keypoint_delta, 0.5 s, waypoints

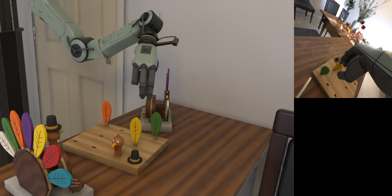R 11 283 910, -5 100 -7, -12 -8 -99, 27, tips 20 33 148, 31 79 150, 8 80 149, -13 48 80. Camera 477, 1 32 95, 100 -4 0

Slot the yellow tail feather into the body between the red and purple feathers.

R466539434521500501488503511t500500500i500499500m500499500r500500499
